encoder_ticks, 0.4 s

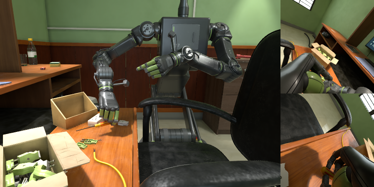R joints 11 58 -23 94 56 -45 -14, 475 -398 37, 7 -16 -99, 90 44 -1, 5, tips 18 30 107, 20 56 108, 7 44 64, -10 41 58, -21 40 52. L joints 47 -2 -66 91 19 -39 101, 449 -276 266, -12 -93 -36, -99 13 -1, 0, tips 14 -37 124, 18 -48 125, 6 -44 68, -10 -41 60, -22 -40 55. Torso joints 270. Camera 1155 -299 342, -97 4 -24, 4 100 1
2171,2710,1781,3112,2686,1536,1894,5,18,30,107,20,56,108,7,44,64,-10,41,58,-21,40,52,2584,2031,1302,3078,2267,1610,3201,0,14,-37,124,18,-48,125,6,-44,68,-10,-41,60,-22,-40,55,270

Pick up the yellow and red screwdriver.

2171,2718,1781,3113,2712,1536,1876,0,17,33,104,21,49,104,7,45,63,-11,42,56,-21,41,51,2584,2030,1302,3078,2267,1609,3201,0,15,-42,123,18,-48,124,6,-44,69,-10,-41,61,-21,-40,55,270
